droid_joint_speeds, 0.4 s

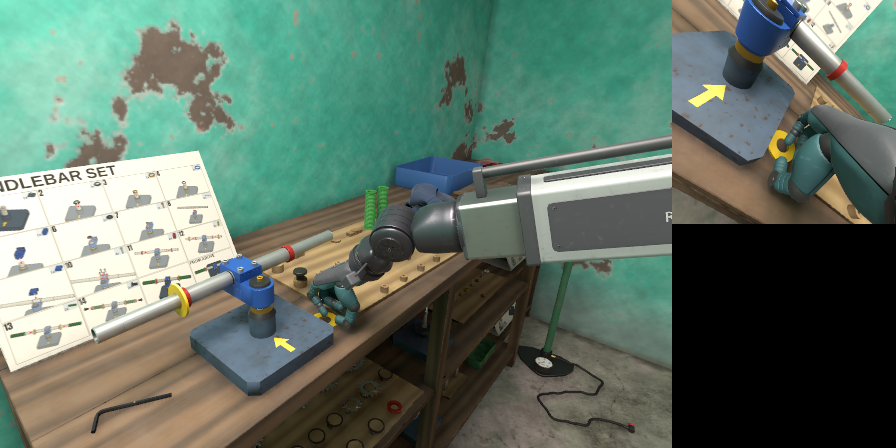R joints -31 73 53 -16 -38 26, 589 307 10, 0 0 -100, 97 25 0, 6, tips 18 30 104, 18 66 105, 6 37 87, -9 31 78, -19 32 70. Torso joints 687. Base. Camera 83 650 433, 77 -53 -36, -56 -83 2

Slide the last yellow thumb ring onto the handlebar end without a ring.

[0.01, -0.03, 0.006, -0.01, 0.03, 0.01, 0.93, 0.000, 0.000, 0.000, 0.000, 0.000, 0.000, 0.000, 0.000, 0.000, 0.000, 0.000, 0.000, 0.000, 0.000, 0.000, 0.000, 0.000, 0.000, 0.000]
